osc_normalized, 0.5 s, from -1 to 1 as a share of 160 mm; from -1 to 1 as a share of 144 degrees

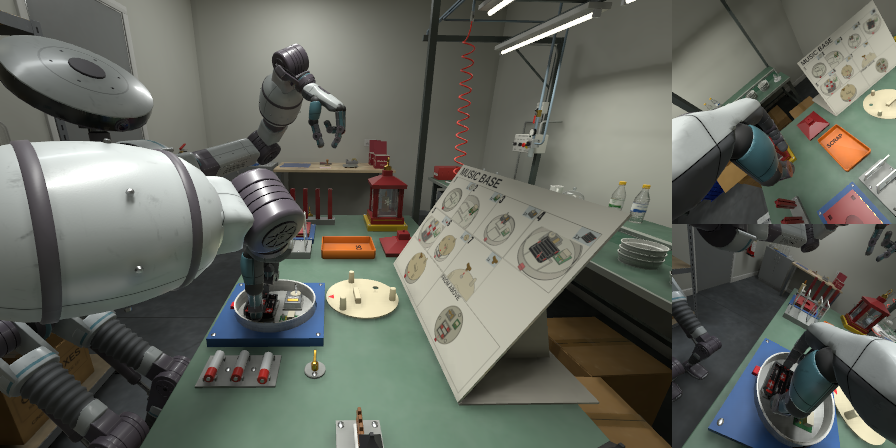R 567 -102 30, -12 4 -99, -19 98 7, 34, tips 22 21 153, 21 94 154, 9 56 78. L 604 355 298, 1 0 -100, -100 0 -1, 9, tips 21 -37 153, 24 -79 155, 8 -54 93. Camera 792 -577 346, -16 94 -31, 98 17 1

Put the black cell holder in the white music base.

[0.021, -0.017, -0.008, -0.002, -0.002, 0.000, 0.68, 0.000, 0.000, 0.000, 0.000, 0.000, 0.000, 0.000, 0.000, 0.000, 0.000, 0.000, 0.000, 0.000, 0.000, 0.000, 0.85, 0.000, 0.000, 0.000, 0.000, 0.000, 0.000, 0.000, 0.000, 0.000]
